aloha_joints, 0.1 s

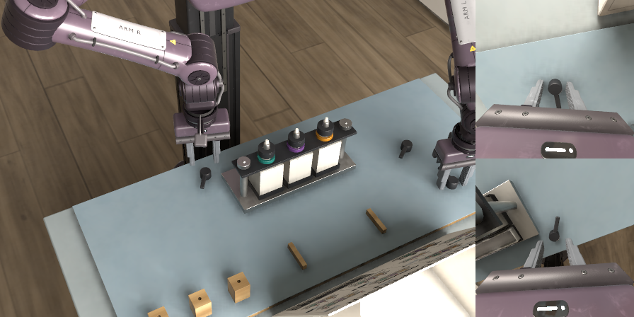R joints 100 53 -126 128 -64 -12 -1, 334 -207 926, 0 0 -100, -33 -95 0, 41. L joints 88 25 -124 56 -59 17 -69, 602 265 874, 0 0 -100, -26 -97 0, 42. Torso joints 812. Base. Camera 1178 -545 1933, -60 30 -74, 45 89 -1
[1.533, 0.444, -2.162, 0.970, -1.026, 0.294, -1.209, 0.38, 1.744, 0.930, -2.190, 2.237, -1.118, -0.209, -0.013, 0.37, 0.812, 0.000, 0.000, 0.000]

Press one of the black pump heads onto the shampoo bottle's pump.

[1.533, 0.442, -2.161, 0.965, -1.029, 0.297, -1.206, 0.11, 1.744, 0.930, -2.190, 2.237, -1.118, -0.209, -0.013, 0.37, 0.812, 0.000, 0.000, 0.000]
